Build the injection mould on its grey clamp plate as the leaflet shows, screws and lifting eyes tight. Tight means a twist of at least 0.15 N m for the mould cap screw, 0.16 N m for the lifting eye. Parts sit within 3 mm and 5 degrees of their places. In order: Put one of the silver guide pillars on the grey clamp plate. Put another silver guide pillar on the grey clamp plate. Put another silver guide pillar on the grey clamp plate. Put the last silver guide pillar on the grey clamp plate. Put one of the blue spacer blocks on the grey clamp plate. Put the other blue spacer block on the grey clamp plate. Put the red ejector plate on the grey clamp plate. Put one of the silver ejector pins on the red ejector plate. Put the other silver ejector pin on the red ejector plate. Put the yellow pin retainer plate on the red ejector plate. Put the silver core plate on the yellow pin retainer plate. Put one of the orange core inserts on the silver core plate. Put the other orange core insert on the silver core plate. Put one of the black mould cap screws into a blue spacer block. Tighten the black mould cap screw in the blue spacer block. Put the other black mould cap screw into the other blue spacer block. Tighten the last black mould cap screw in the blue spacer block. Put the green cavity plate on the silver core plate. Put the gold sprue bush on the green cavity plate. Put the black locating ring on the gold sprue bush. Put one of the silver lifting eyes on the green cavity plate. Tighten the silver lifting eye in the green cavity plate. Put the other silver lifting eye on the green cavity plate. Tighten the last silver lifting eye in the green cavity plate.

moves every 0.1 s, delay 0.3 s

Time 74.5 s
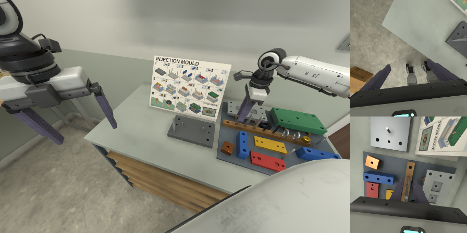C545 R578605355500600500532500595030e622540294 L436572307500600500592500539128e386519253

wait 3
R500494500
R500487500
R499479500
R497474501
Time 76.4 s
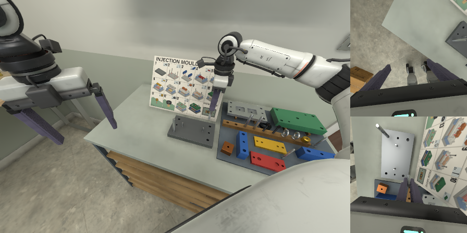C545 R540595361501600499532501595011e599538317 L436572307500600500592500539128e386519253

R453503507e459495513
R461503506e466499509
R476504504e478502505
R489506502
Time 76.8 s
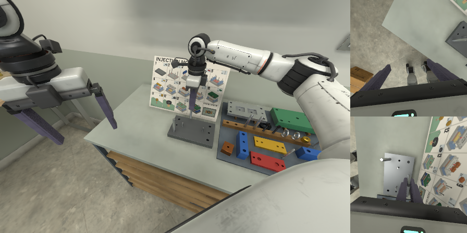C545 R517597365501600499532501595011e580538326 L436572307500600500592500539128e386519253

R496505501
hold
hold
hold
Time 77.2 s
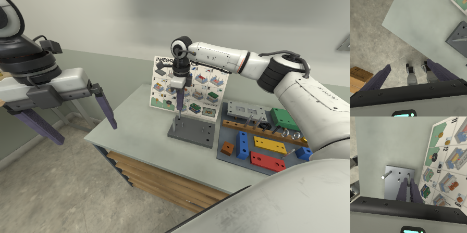C545 R505599367501600499532500595011e569538329 L436572307500600500592500539128e386519253

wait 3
R501503500
R501506500
R501507500
R500507500
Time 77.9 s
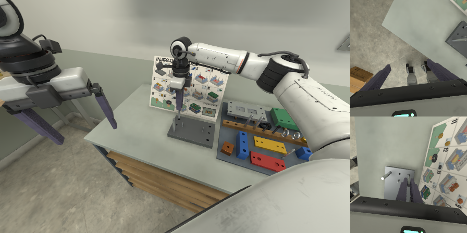C545 R504599367500600500532500595011e569538329 L436572307500600500592500539128e386519253

R500509500
R500511500
R500509500
R500506500
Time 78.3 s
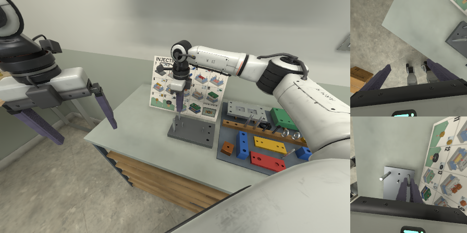C545 R505602367500600500532500595011e569540329 L436572307500600500592500539128e386519253

hold
hold
hold
R500502500500500500513
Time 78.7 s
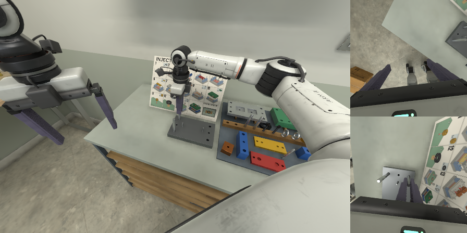C545 R505606367500600500532500595011e570541329 L436572307500600500592500539128e386519253

hold
hold
hold
hold
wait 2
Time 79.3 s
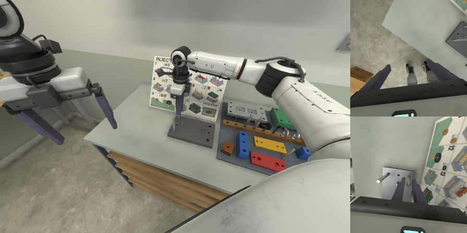C545 R505606367500600500532500595024e570541329 L436572307500600500592500539128e386519253

hold
hold
hold
hold
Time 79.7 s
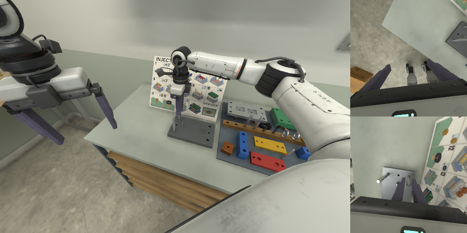C545 R505606367500600500532500595024e570542329 L436572307500600500592500539128e386519253

R500494500
R500486500
R500474500
R502467499
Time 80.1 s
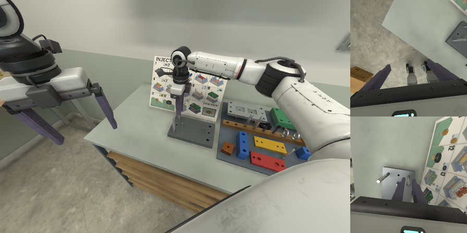C545 R505606367500600500532500595024e570542329 L436572307500600500592500539128e386519253

R508470498
R517478497500500500506
R530488495
R542497493
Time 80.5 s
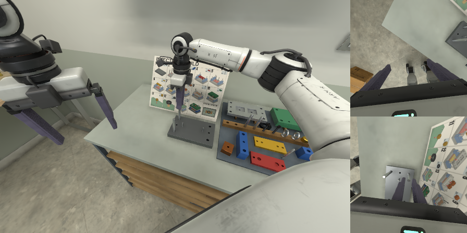C545 R505594366500600500532500595024e570537329 L436572307500600500592500539128e386519253

R548501492
R551501491
R551501490
R551501491
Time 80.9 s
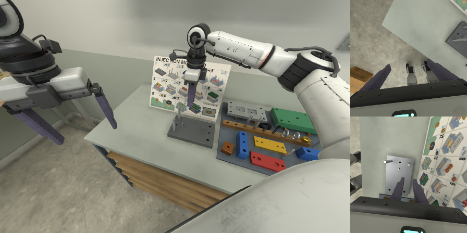C545 R520590364500600500532500595030e581535326 L436572307500600500592500539128e386519253

R551500491
R551500491
R551501491
R552501491
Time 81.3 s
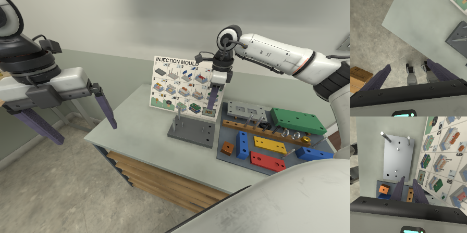C545 R543590360500600500532500595030e600537316 L436572307500600500592500539128e386519253

R552501491
R550501491
R546500492
R541500493
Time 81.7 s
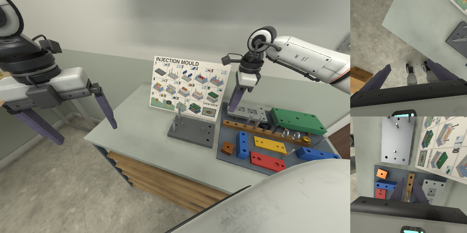C545 R566591355500600500532500595030e615538303 L436572307500600500592500539128e386519253

R530500495
R518500497
R508500499
hold
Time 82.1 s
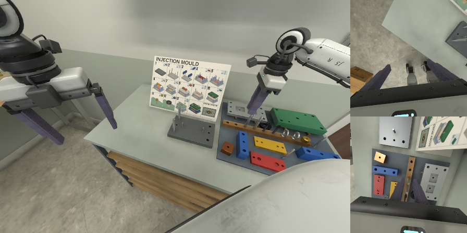C545 R585591352500600500532500595030e623539290 L436572307500600500592500539128e386519253

hold
hold
hold
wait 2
R500504500
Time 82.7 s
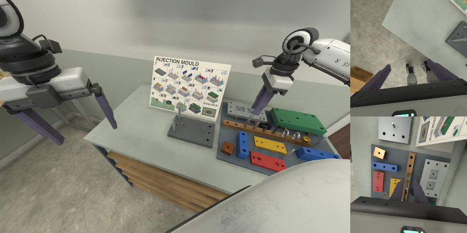C545 R588591351500600500532500595030e625539288 L436572307500600500592500539128e386519253

R499510500
R500517500
R500521500
R500523499
R500521500
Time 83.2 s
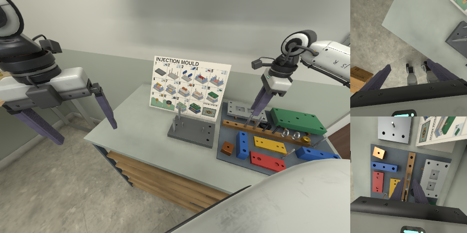C545 R588592351500600500532500595030e625539287 L436572307500600500592500539128e386519253

R500515500
R500509500
R500505500
hold
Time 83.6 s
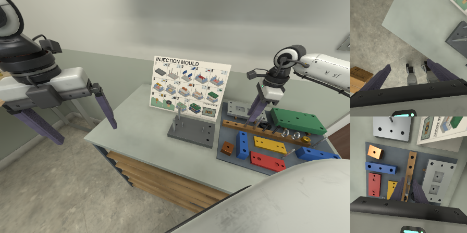C545 R588602351500600500532500595030e626539286 L436572307500600500592500539128e386519253

hold
R500499500500500500470
hold
hold
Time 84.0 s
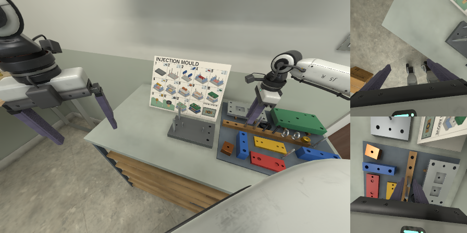C545 R588605351500600500532500595030e626540286 L436572307500600500592500539128e386519253

hold
hold
hold
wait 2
R500495500
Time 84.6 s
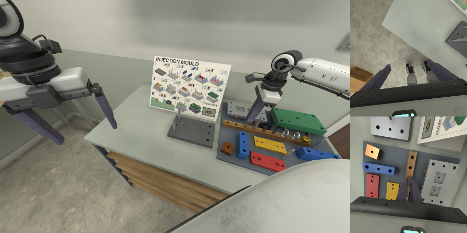C545 R588605351500600500532500595011e626540286 L436572307500600500592500539128e386519253

R500489500
R500481500
R499477499
R494478498
R487483495
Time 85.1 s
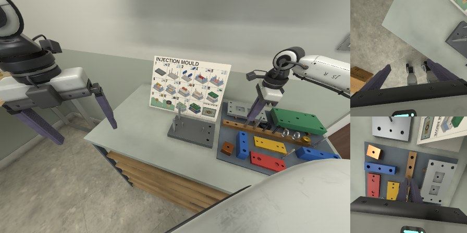C545 R588602351500600500532500595011e626539286 L436572307500600500592500539128e386519253

R475492491
R465500487
R458504484
R454504483
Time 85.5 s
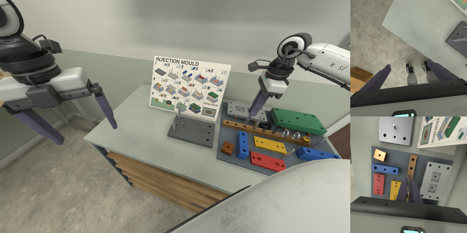C545 R584593350500600500532500595011e625539288 L436572307500600500592500539128e386519253

R453504482e488497519 Le500501500
R453504482
R454503482
R455504482
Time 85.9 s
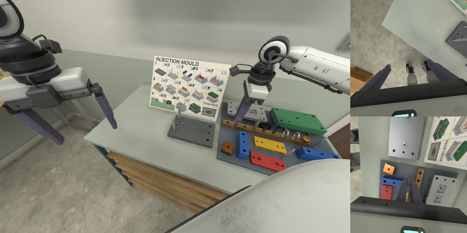C545 R565595343501600500532500595011e622539293 L436572307500600500592500539128e386519253

R460503485
R468503488
R480505493
R491506497
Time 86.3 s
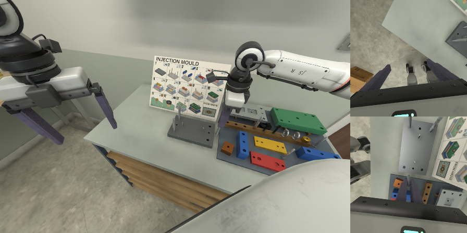C545 R545596335501600500532500595011e614538304 L436572307500600500592500539128e386519253

R497504499
hold
R500500500
hold
